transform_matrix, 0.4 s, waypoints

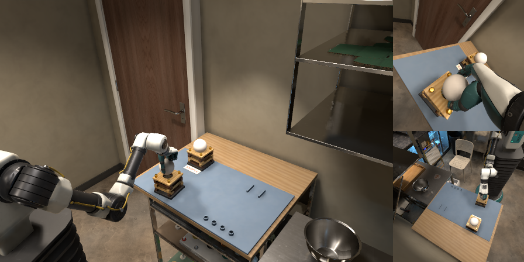R 600 -264 159, 0 -1 -100, 99 12 0, 69, tips 15 5 124, 24 89 125, 6 88 125, -10 42 56, -22 42 51. Base. Camera -408 -855 983, 81 34 -48, 37 -93 -5
matrix: -0.119 0.993 0.000 0.600 0.993 0.119 -0.006 -0.264 -0.006 0.000 -1.000 0.159; gripper: 0.069; thumb: 0.015 0.005 0.124; index: 0.024 0.089 0.125; middle: 0.006 0.088 0.125; ring: -0.010 0.042 0.056; little: -0.022 0.042 0.051
base: 0.000 0.000 0.000

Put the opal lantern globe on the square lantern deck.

matrix: -0.120 0.993 0.001 0.599 0.993 0.120 -0.006 -0.264 -0.006 0.000 -1.000 0.152; gripper: 0.054; thumb: 0.016 0.027 0.123; index: 0.023 0.078 0.125; middle: 0.006 0.076 0.124; ring: -0.011 0.042 0.057
